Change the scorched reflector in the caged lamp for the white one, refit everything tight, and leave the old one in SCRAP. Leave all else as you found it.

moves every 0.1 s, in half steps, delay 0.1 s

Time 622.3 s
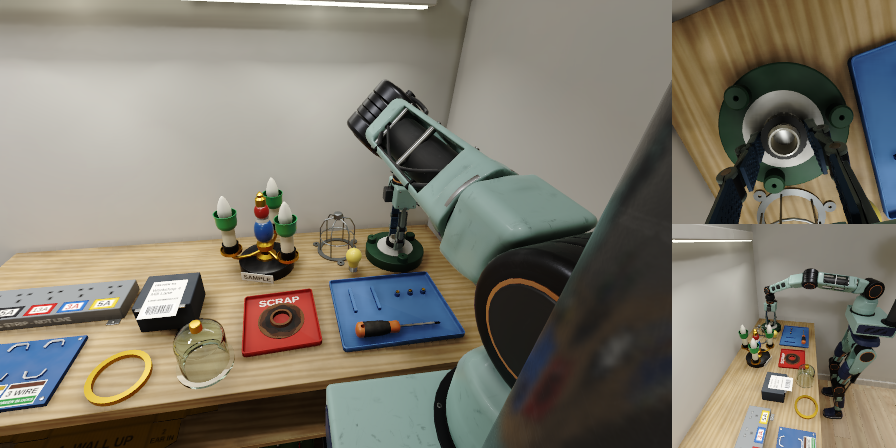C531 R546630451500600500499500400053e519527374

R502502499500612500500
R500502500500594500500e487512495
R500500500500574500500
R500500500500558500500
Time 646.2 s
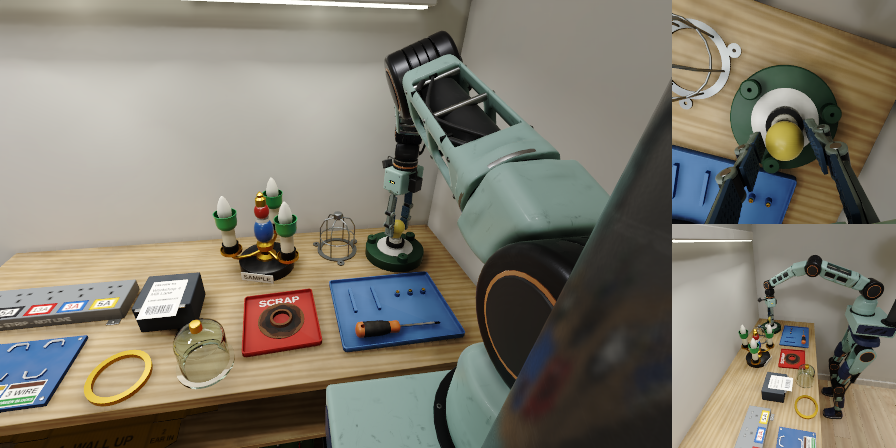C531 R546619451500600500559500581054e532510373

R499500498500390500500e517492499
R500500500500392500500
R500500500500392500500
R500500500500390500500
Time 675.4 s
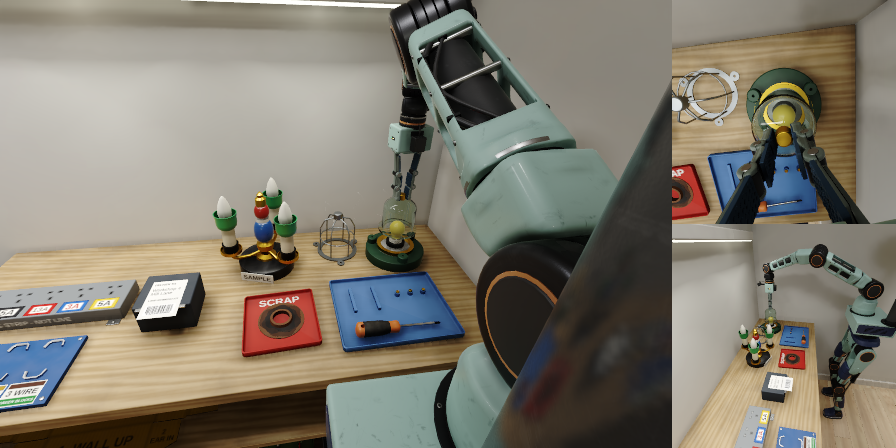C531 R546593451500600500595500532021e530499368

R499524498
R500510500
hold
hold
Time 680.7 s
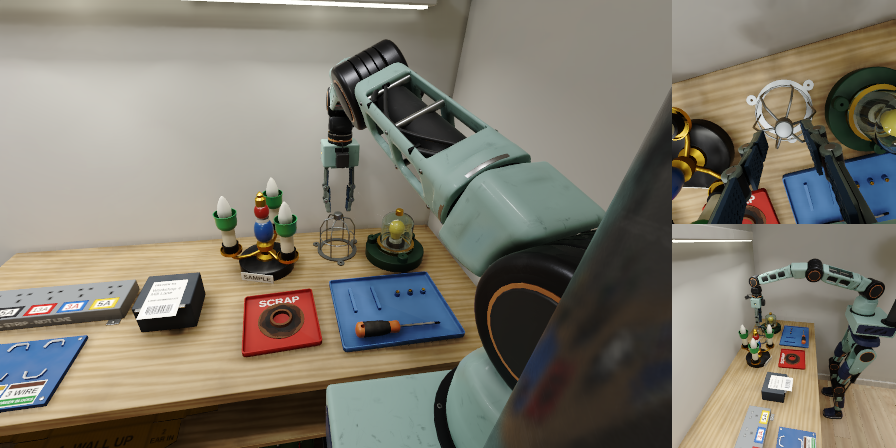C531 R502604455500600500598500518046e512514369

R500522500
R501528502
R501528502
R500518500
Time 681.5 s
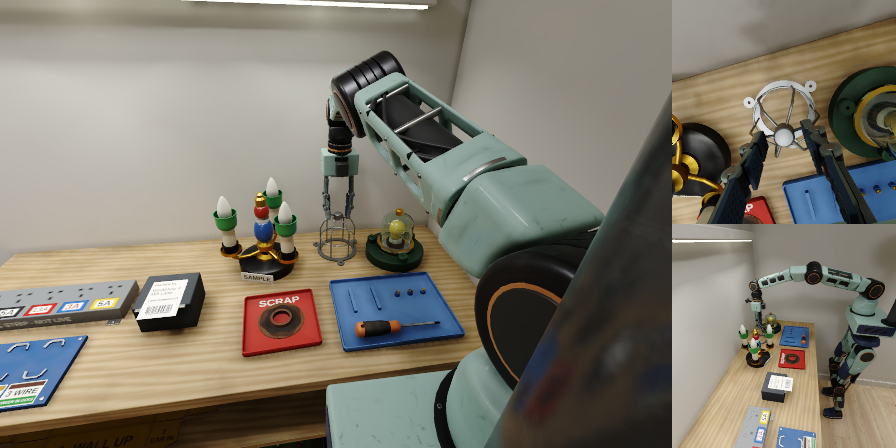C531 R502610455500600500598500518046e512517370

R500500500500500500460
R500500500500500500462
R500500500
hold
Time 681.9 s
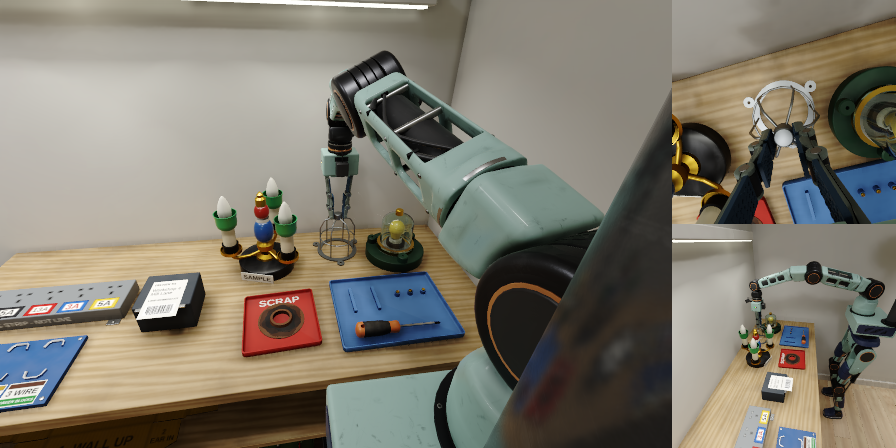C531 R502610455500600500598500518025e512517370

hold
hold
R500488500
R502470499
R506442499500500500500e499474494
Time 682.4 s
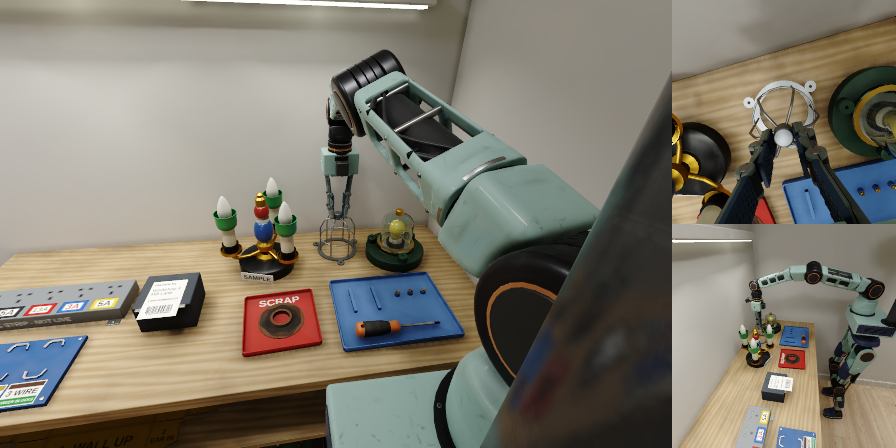C531 R502608455500600500598500518025e512516370

R515420500e500466491
R522404499e510454489
R527396497
R531392495
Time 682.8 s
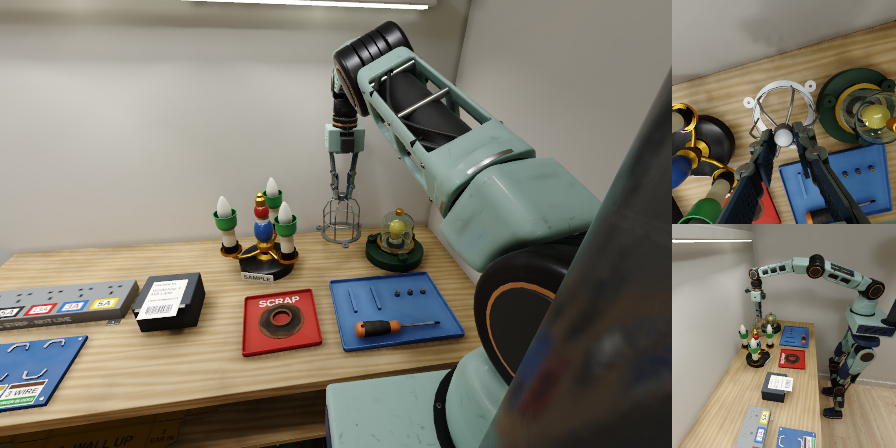C531 R506591455500600500598500518025e513509368

R533392496
R548402494
R563422493
R584450492
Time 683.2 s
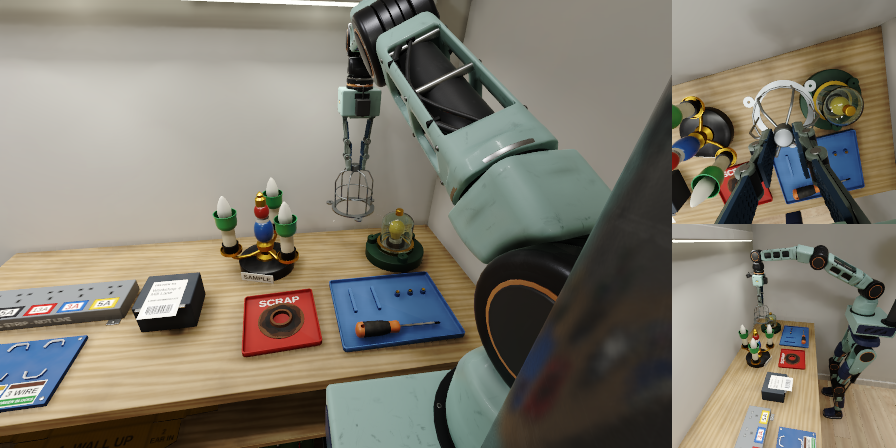C531 R517568454500600500598500518025e520497365

R601478491
R608500491
R601514489
R578530493e521498502
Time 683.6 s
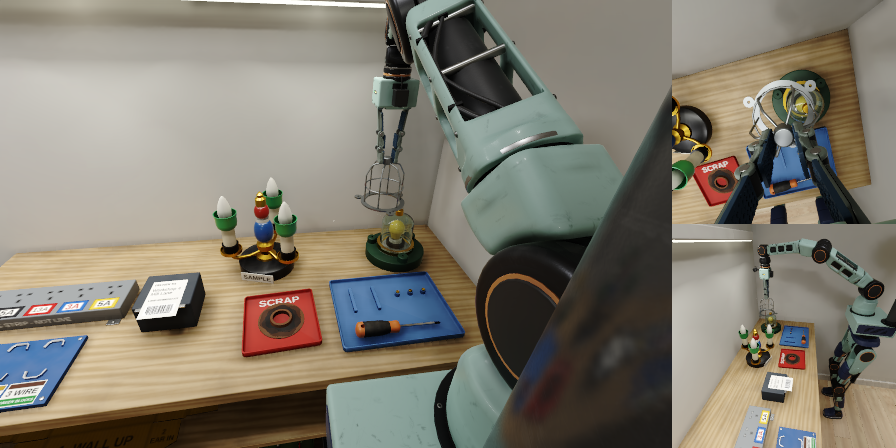C531 R537566452499600500598501518025e527492364

R553542496
R525554497
R508562499
R499564498
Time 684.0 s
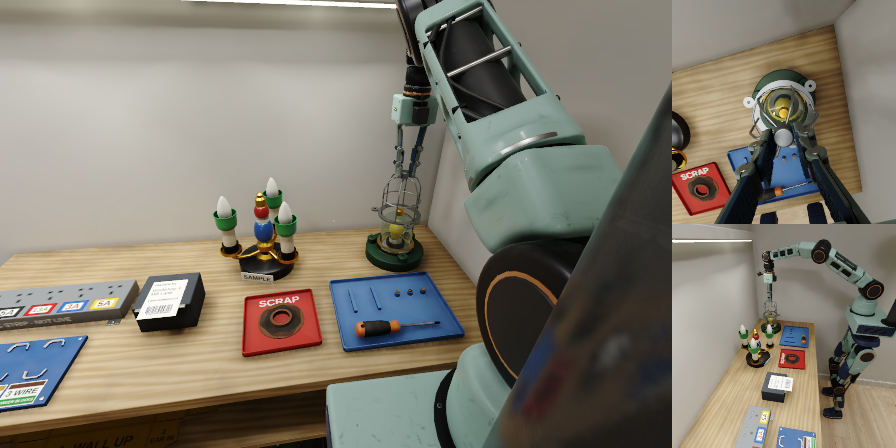C531 R547577451500600500598500518025e531493365

R497564499
R498560501
R500554500
R502542499
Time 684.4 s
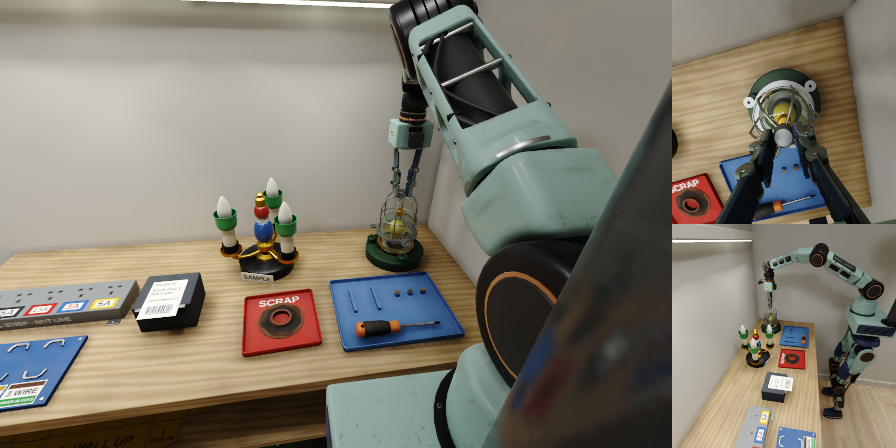C531 R546591451500600500598500518025e530497367

R500524500
R500510500
R499504498
hold
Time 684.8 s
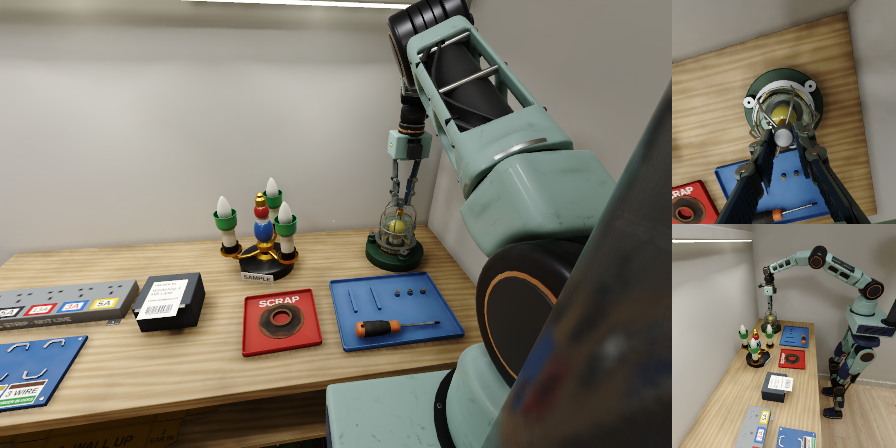C531 R546596451500600500598500518025e530500369

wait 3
R500498500
R499500498
R501502497
R499504498
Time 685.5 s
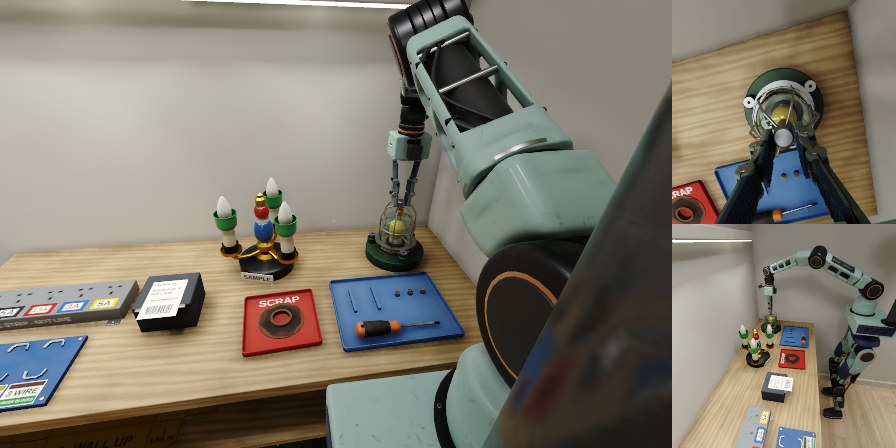C531 R546597451500600500598500518025e529500369

R500504500
R500504500
R500502500
R500502500
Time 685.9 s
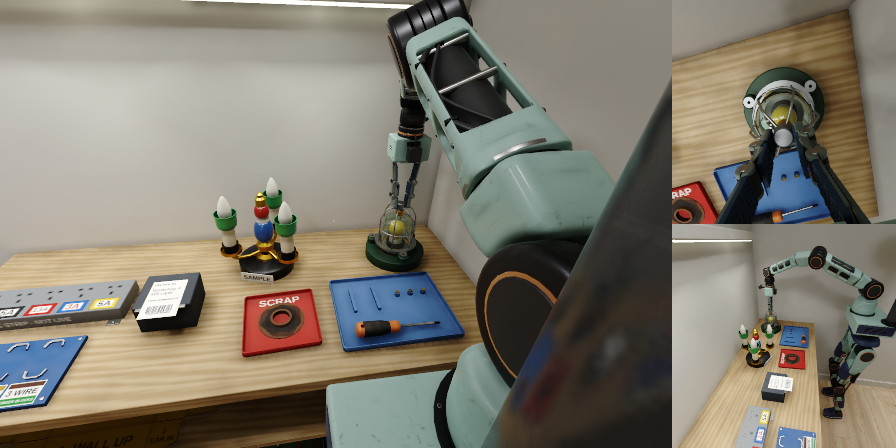C531 R546598451500600500598500518025e529500369

R500504500
R500498500
hold
hold
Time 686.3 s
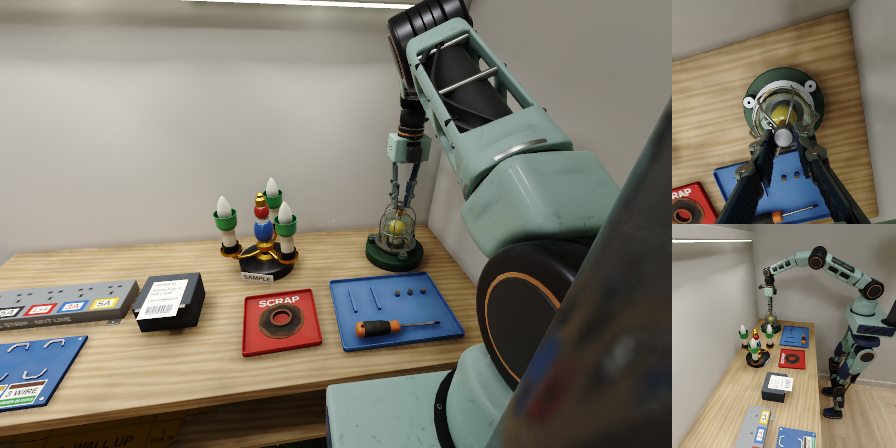C531 R546598451500600500598500518025e529500369

hold
hold
hold
R500500500500500500522
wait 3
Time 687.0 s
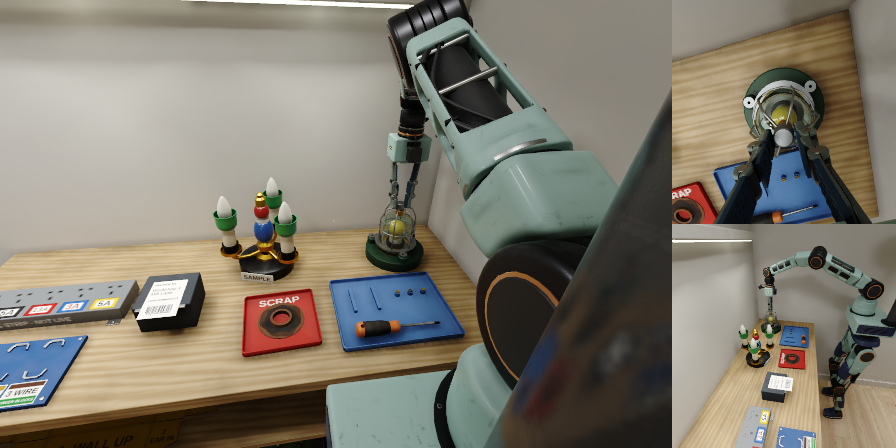C531 R546598451500600500598500518038e529500369

hold
hold
hold
R502490499
R501478497500502500475
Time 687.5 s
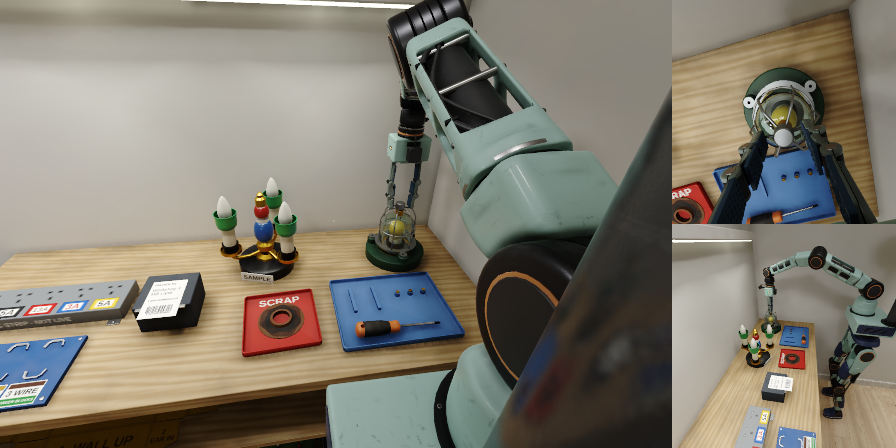C531 R546597451500600500598500518047e530500369

R500464496500504500500
R498456495500508500500
R497468484500522500500
R497492469500540500500
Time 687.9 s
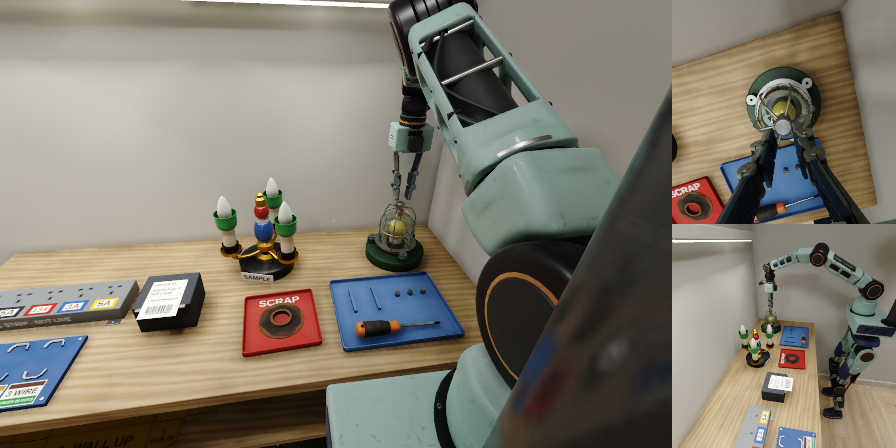C531 R546590449500600500600500509022e529495366

R495506456500556500500
R493512446498570501500
R492514440498578501500
R492516438500580500500e455474470
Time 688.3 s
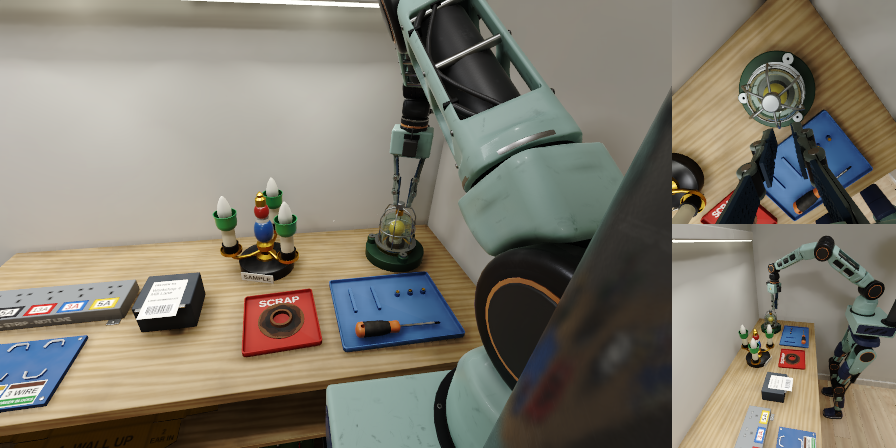C531 R545592438500600500592500460022e522487360

R492524438500580500500
R492538438498580501500
R495556441498580501500
R493574442498580501500
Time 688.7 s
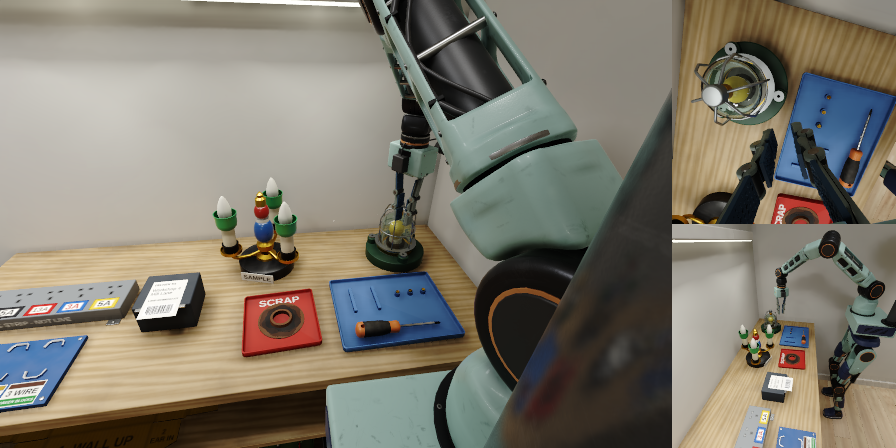C531 R544598426500600501559501419022e515484355

R492586438498580501500e459526501
R492588440500578500500
R492584444499574498500
R493578451498566501500
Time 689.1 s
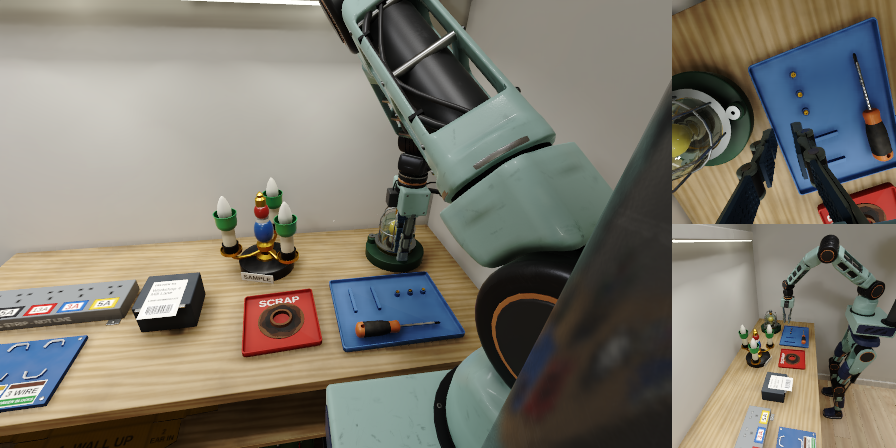C531 R542617413500600501502501400022e507489355

R496564462500552500500
R498552472500536500500
R497538484500520500500
R499528494
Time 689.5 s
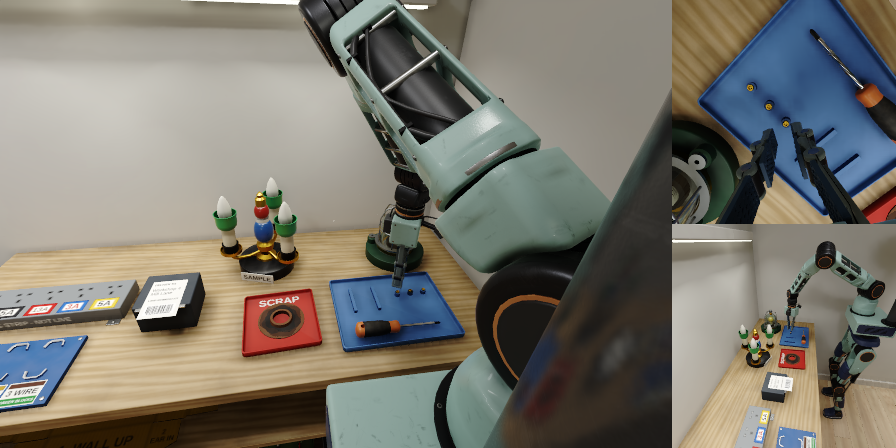C531 R542630405500600500467500406022e504495357

R500516500500502500500
R500508500
hold
R500500500
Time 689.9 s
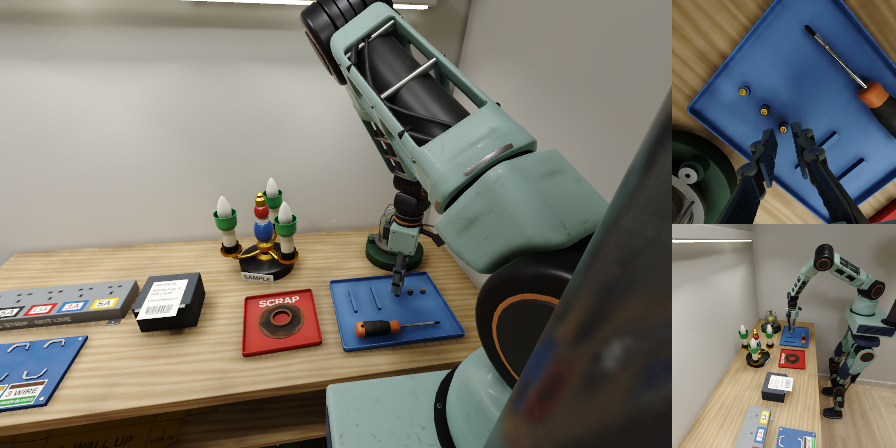C531 R542633405500600500465500406022e504498359

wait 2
R500508500
R500514500498498501500
R502516499
R502512499
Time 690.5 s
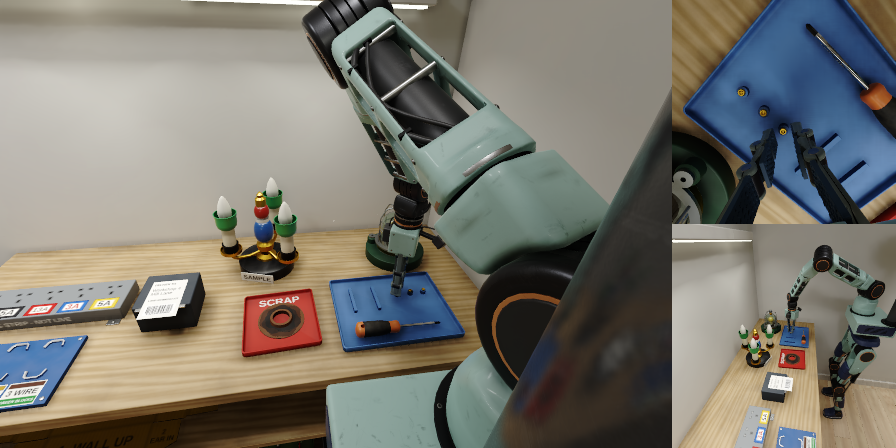C531 R542636404500600499466499406022e505500360

hold
hold
R501500502500500500478
hold
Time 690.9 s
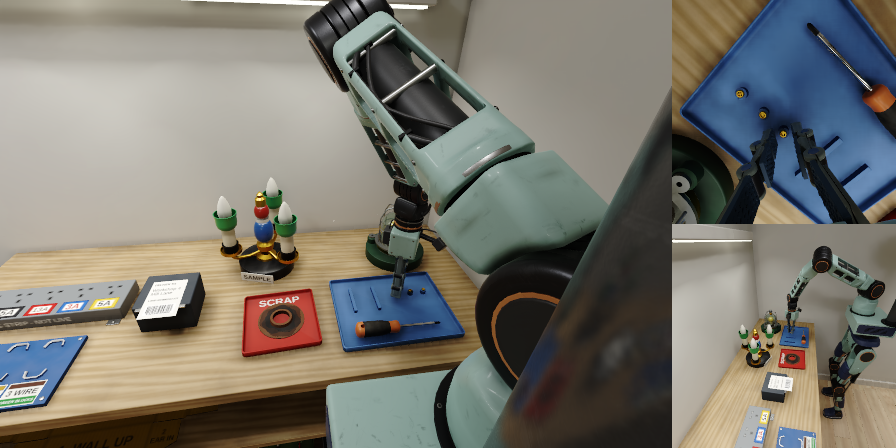C531 R542636405500600499466499406021e505500361

R500500500
hold
hold
hold
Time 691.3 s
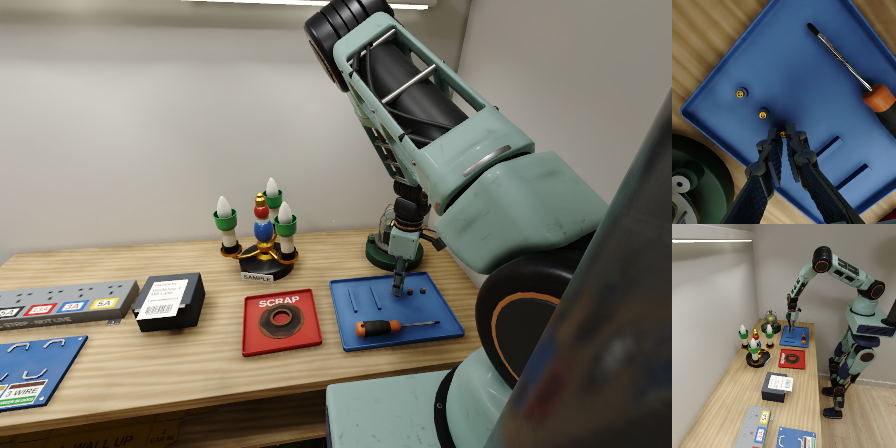C531 R542636405500600499466499406007e505500361

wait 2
R500490500
R500478500
R497466503
R492464510e486486484
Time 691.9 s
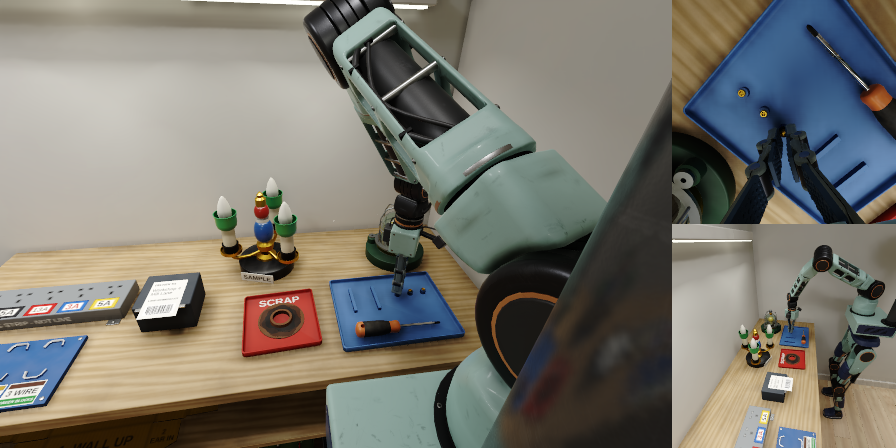C531 R542633405500600500466500406007e504497359

R478468530e479500488
R464476551
R453478570
R445474582
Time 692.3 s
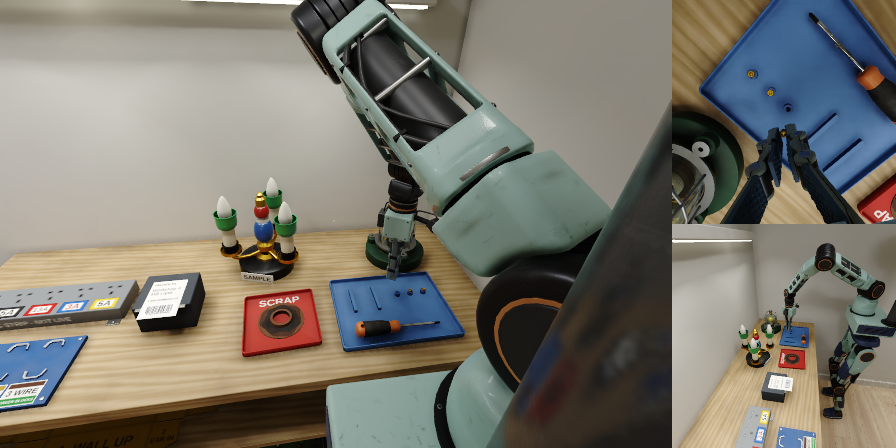C531 R536627413500600499466499406007e500499358

R440472586
R443472587
R451472590
R466472595
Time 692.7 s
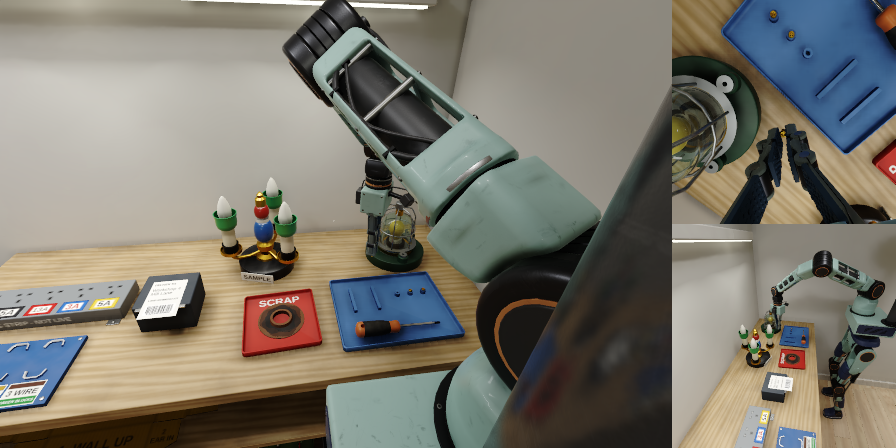C531 R525621429500600499466499406007e499505360

R496474596503500501500e541554541
R525476594e560558545
R537486576
R538496555
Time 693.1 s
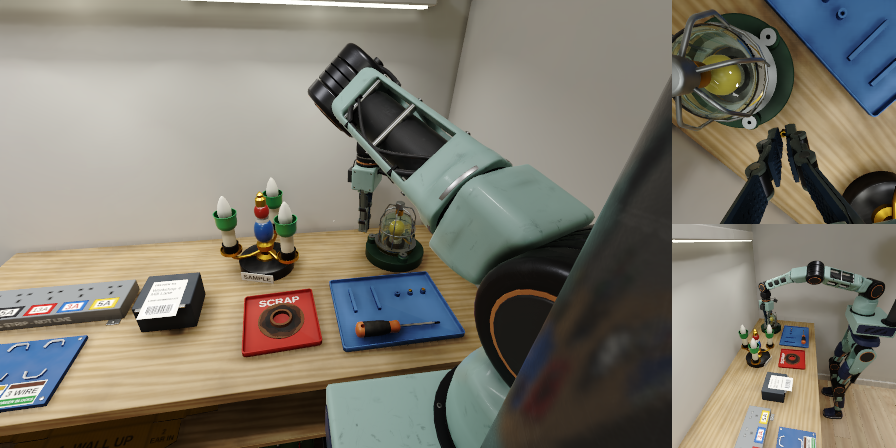C531 R522615449501600499466499406007e507517368

R526508532
R513514514
R506512504
R503506501
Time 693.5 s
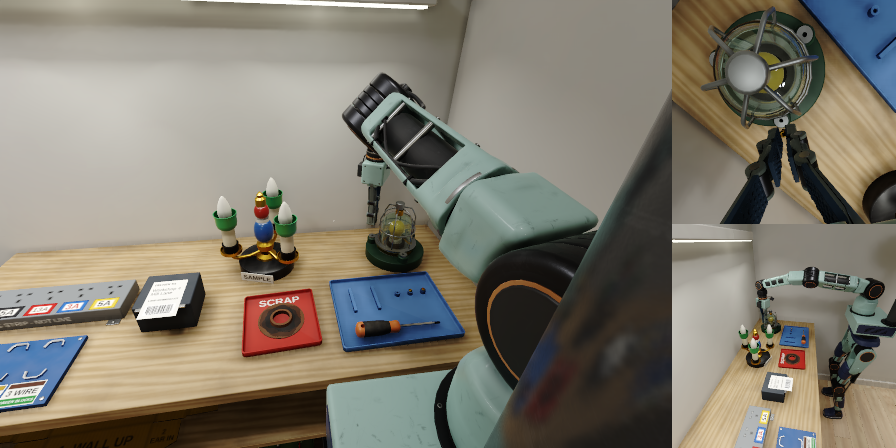C531 R528617457500600499466499406007e517525373

hold
hold
R500504500
R502508499
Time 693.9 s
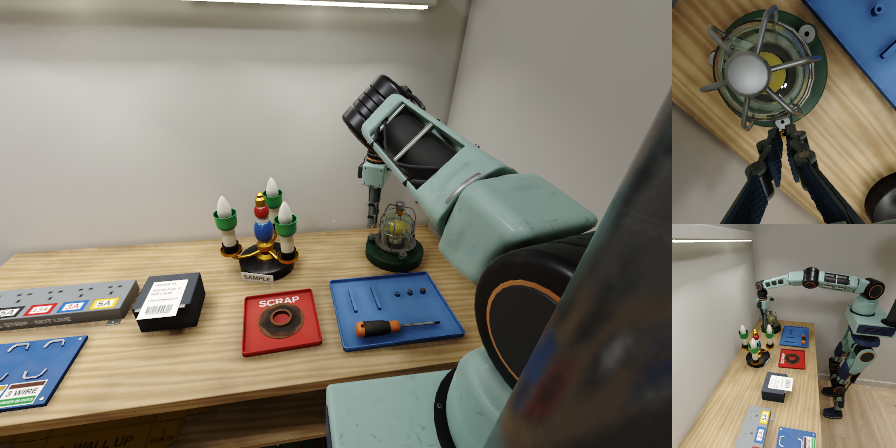C531 R528618457500600500466500406007e517525373

R504510500
R504510500
R502510499
R500512500
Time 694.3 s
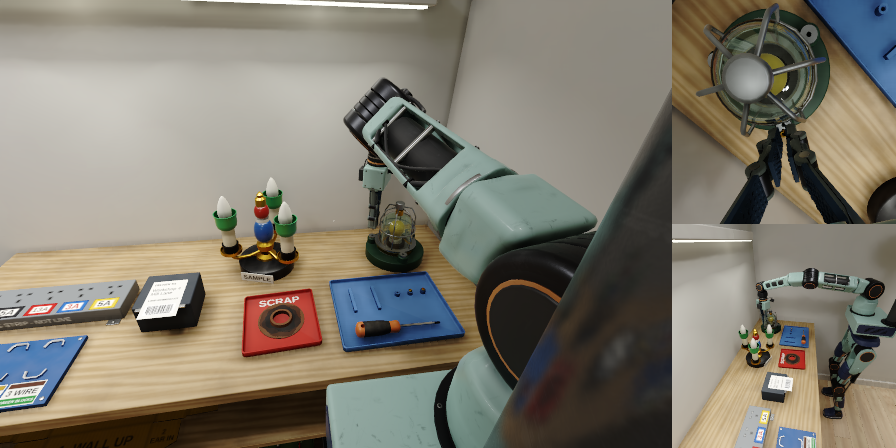C531 R529620457500600500466500406007e518526374

R500512500
R500512500
R500512500
R500512500
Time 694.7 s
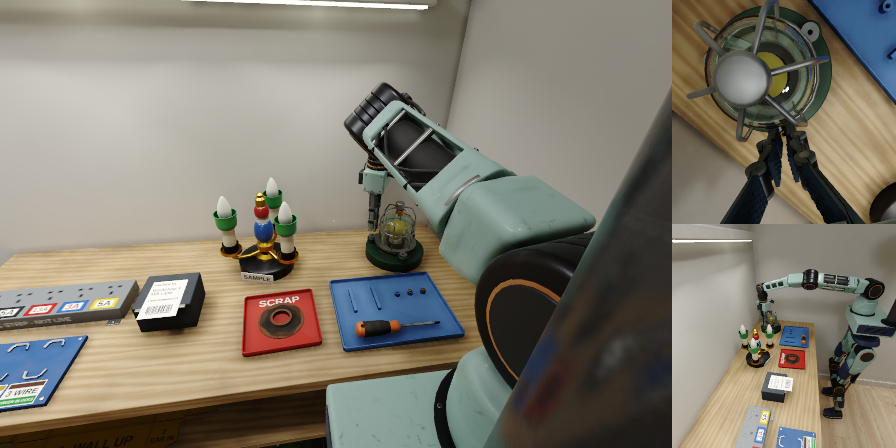C531 R529622457500600500466500406007e518528374

R500510500
R500510500
R500510500
R500508500
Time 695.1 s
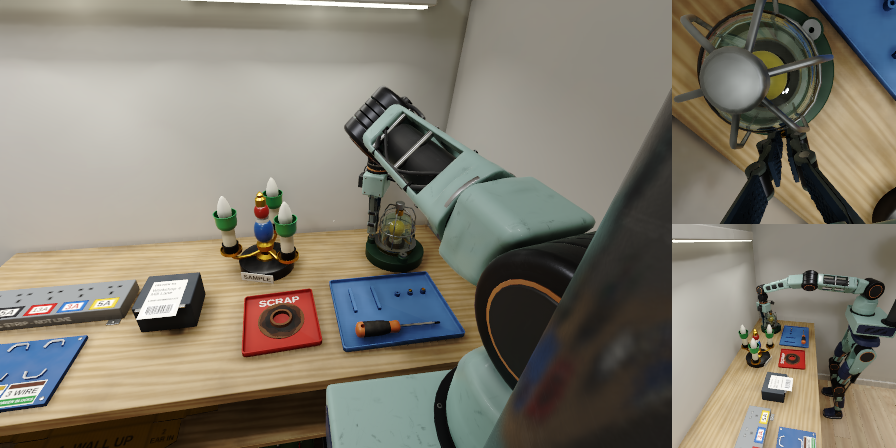C531 R529625457500600500466500406007e518529374

R500506500
R500506500
R500506500
R500504500
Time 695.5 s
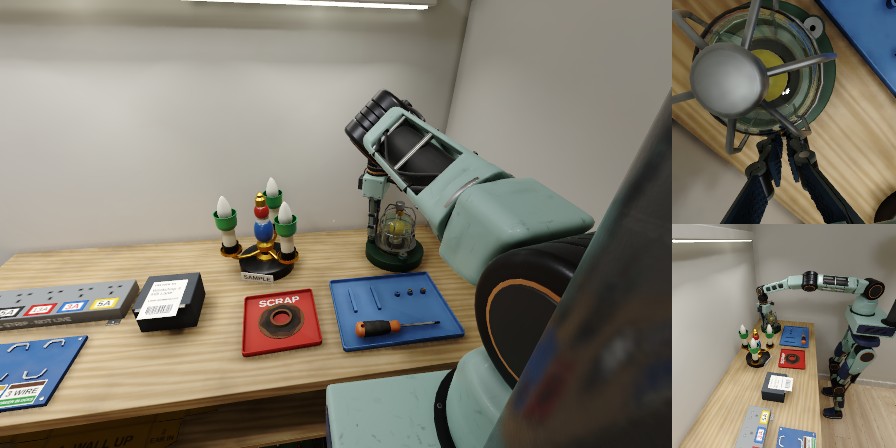C531 R529626457500600500466500406007e518530374

R500500500
hold
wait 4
R501502502
R501504502500502500500
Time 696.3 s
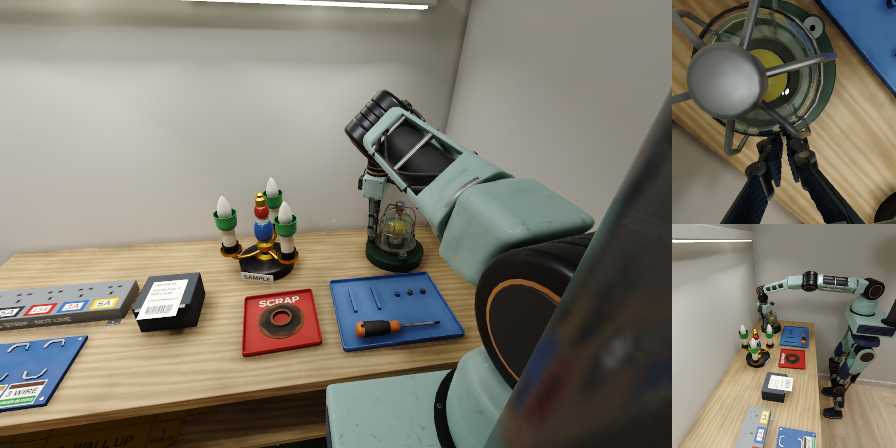C531 R529626457500600500466500406007e518530374

R501504502502514499500
R501504502502528499500
R501504502500536500500
R501504502500536500500
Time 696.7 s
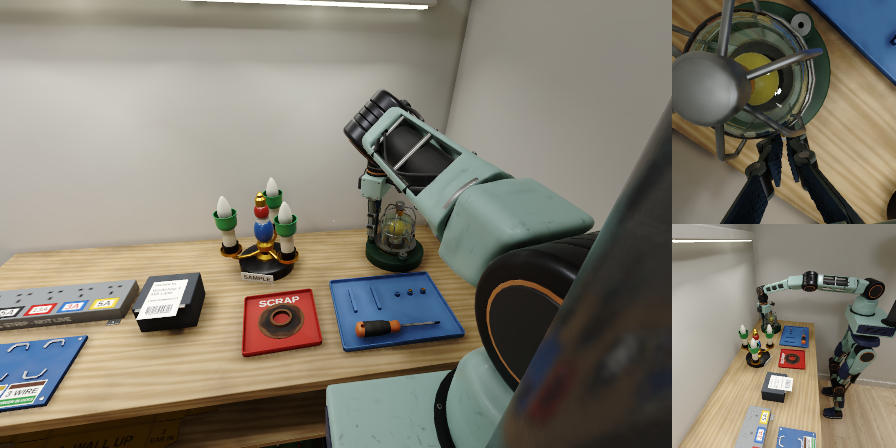C531 R529626457500600500453500412007e518530374

R501504502500536500500
R501502502500534500500
R501498502500520500500
R500494500
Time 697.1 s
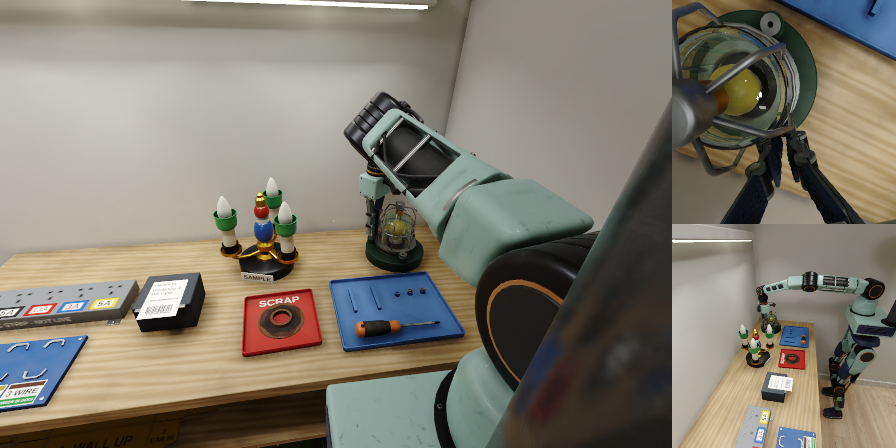C531 R529626457500600500433500426007e518531374

R500494500500502500500
hold
hold
R500498500
hold
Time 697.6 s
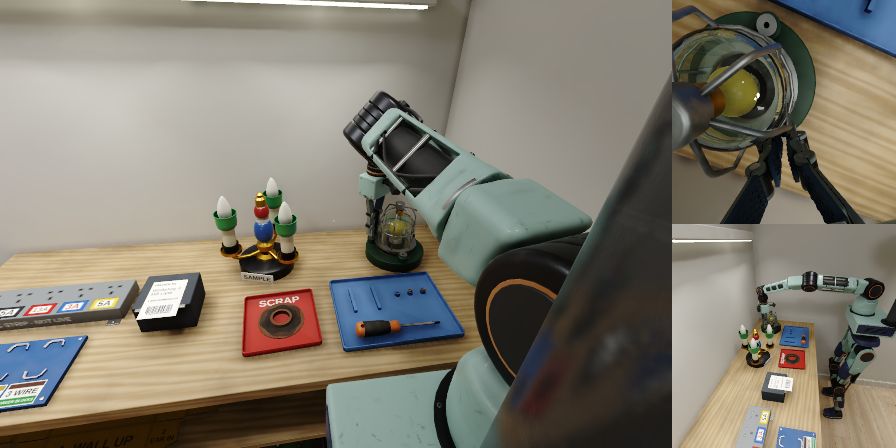C531 R529626457500600500432500427007e518530374

hold
hold
R500500500
hold
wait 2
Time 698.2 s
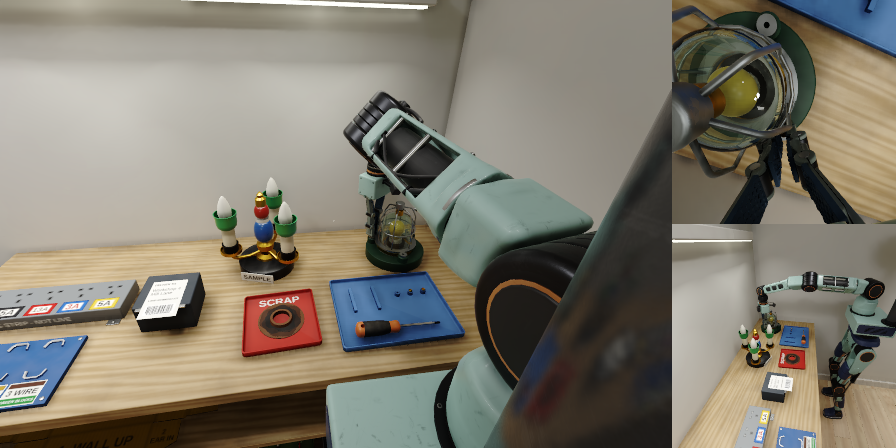C531 R529626457500600500432500427007e518530374

R500500500500500500514
hold
hold
hold
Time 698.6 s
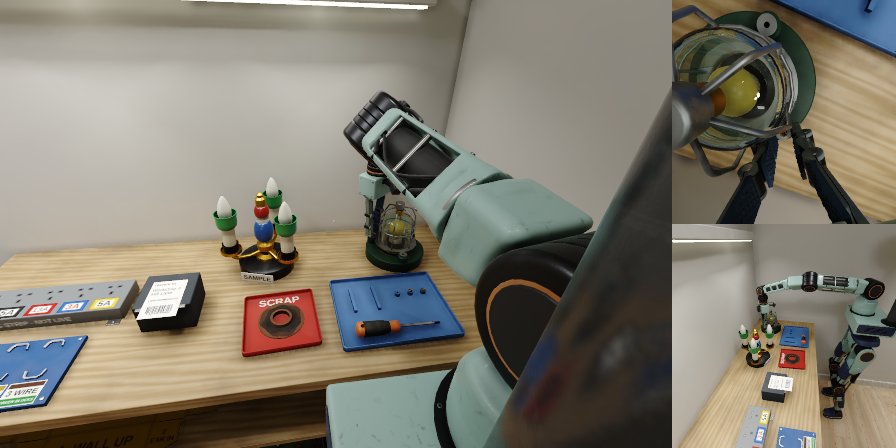C531 R529626458500600500432500427022e518530374

R500498500
R500484500
R499470498500498500500
R491466495500490500500
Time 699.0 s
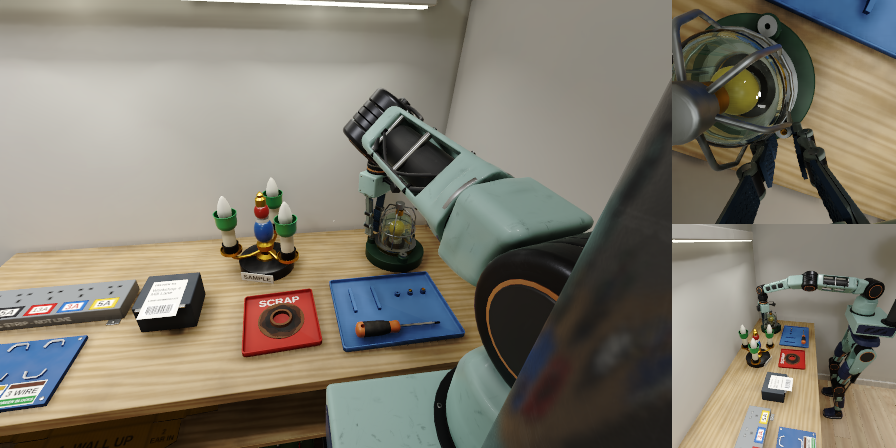C531 R529624458500600500432500427022e518530374

R483472492500478500500
R473486484500460500500
R472496473500444500500
R489500457499434498500
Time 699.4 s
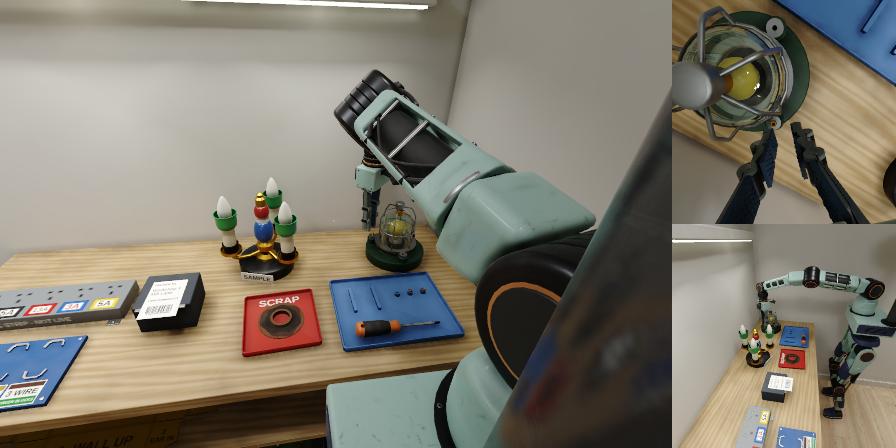C531 R525619455500600500450500413022e514523372

R510500445499428498500
R522500437500424500500e477440473
R526500436500420500500e488438475
R527500435499422498500
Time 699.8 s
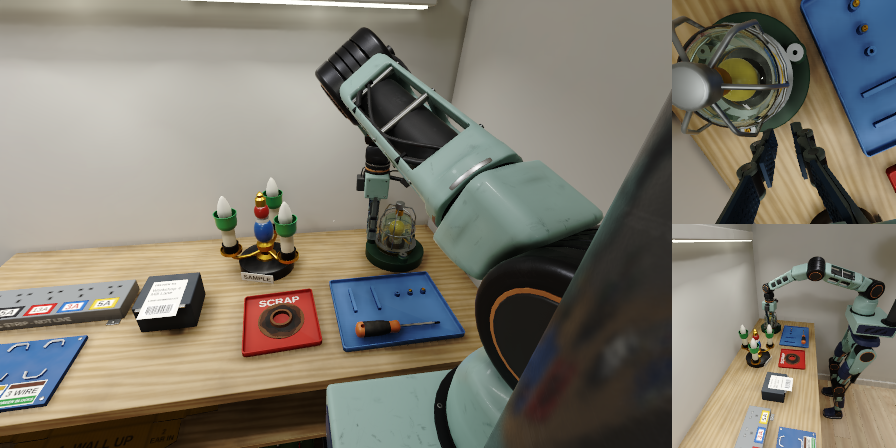C531 R528619443500600501503501400022e508511367

R527500433497422499500
R527500433497420499500
R528500437499420498500
R531504438499422498500
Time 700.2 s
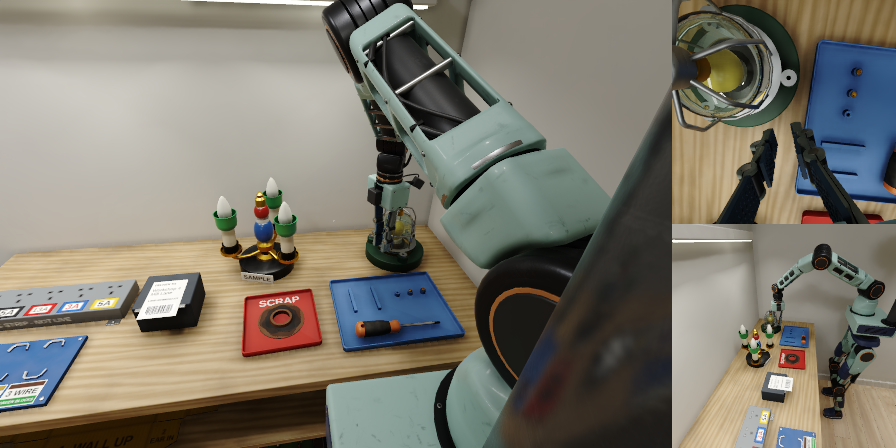C531 R533619428500600501559500419022e510498362

R534510439497420499500
R540518442498420501500
R545526449500424500500e547478501
R547530452499426498500e548488504
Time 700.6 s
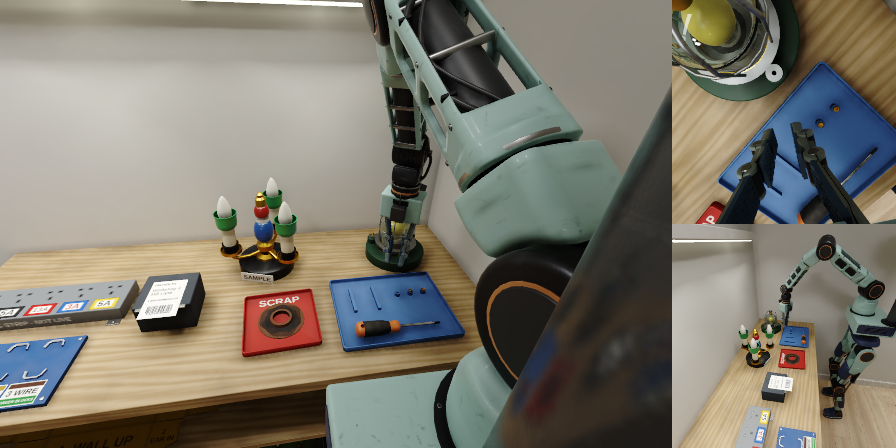C531 R543623414500600501596500473022e521487359

R540532458497432499500e552494509
R533532467498446501500
R525530478500464500500
R514526487499480498500
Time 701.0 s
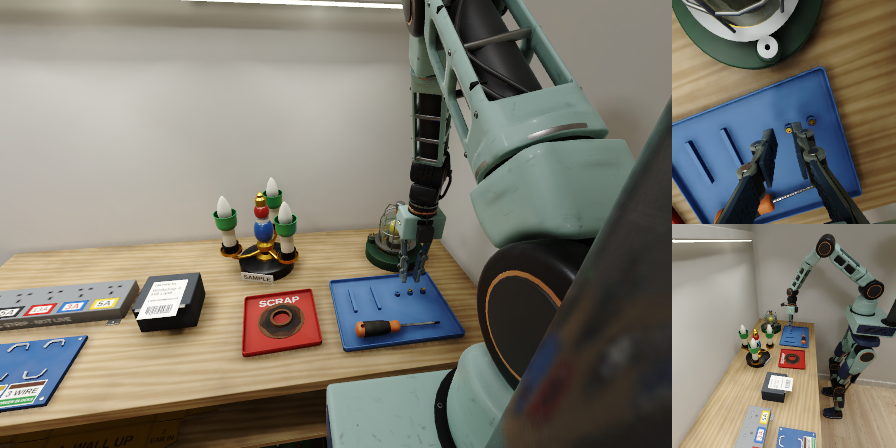C531 R550629407500600500599500512022e530486361

R505520496
R500512500500498500500
R500506500
R500502500
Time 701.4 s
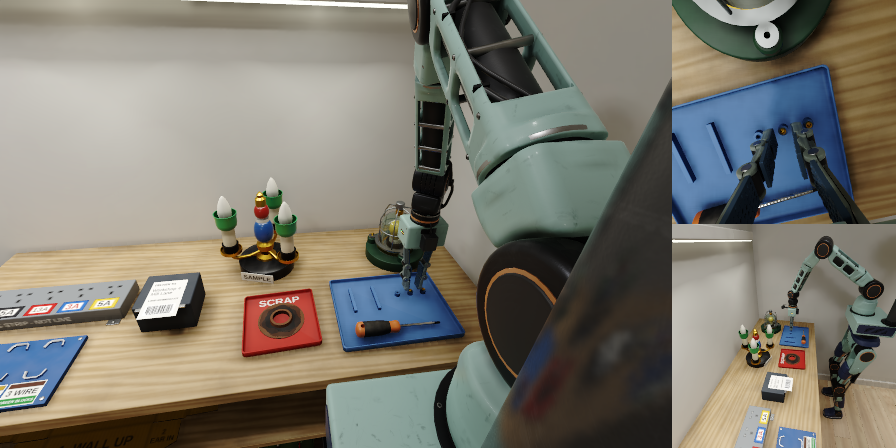C531 R551633406500600500598500518022e533488363

hold
hold
R499508498
R498514496500502500500
R499516498
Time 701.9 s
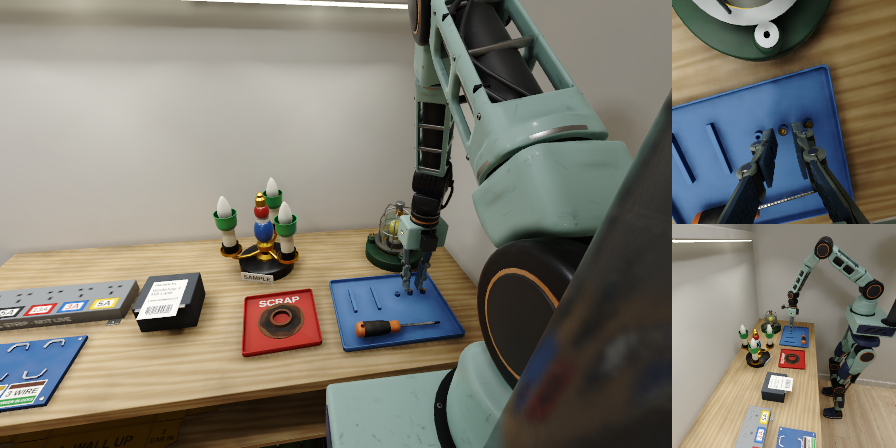C531 R551634406500600500598500518022e533489363

R500512500
R500508500
hold
hold
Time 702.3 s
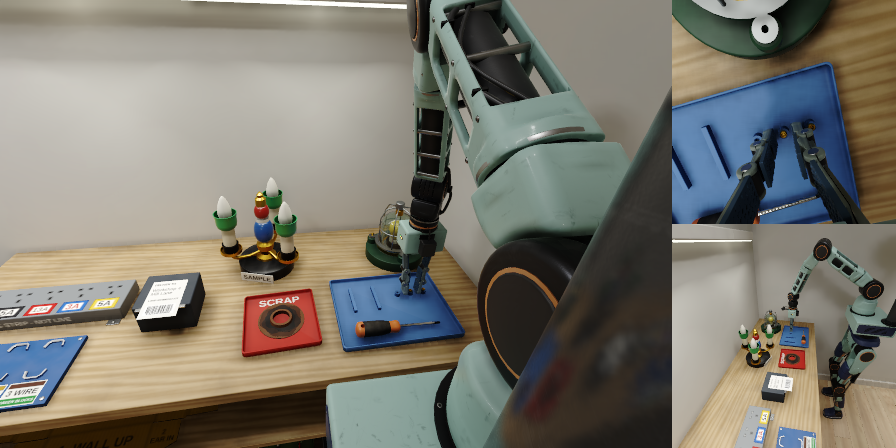C531 R551636405500600500599500517022e533490364

R500498500500500500478
hold
hold
hold
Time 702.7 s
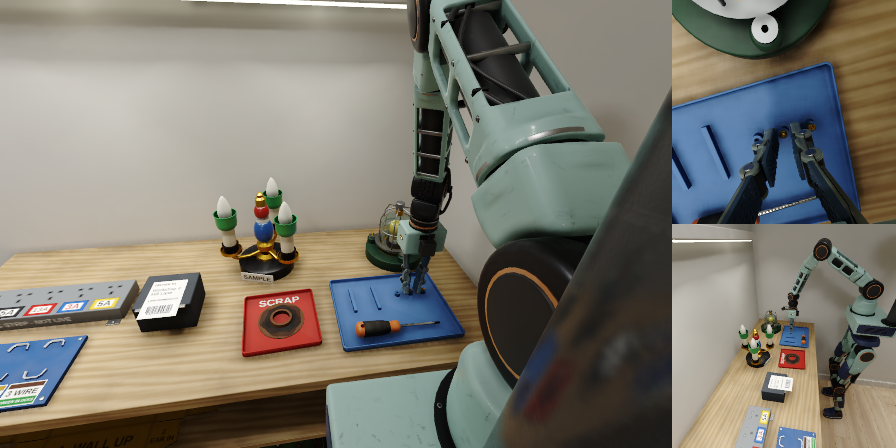C531 R551636405500600500599500517013e533490364

hold
hold
hold
hold
R500490500
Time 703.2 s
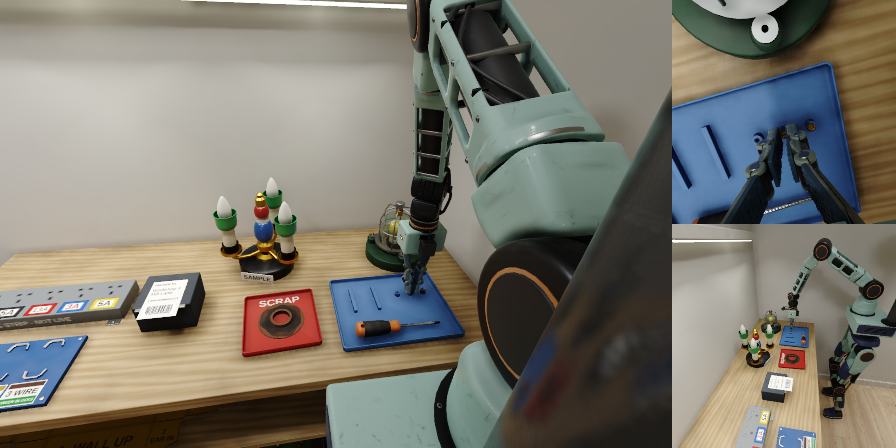C531 R551636405500600500599500517007e533490364

R500478500
R500464504
R500456515
R500454539
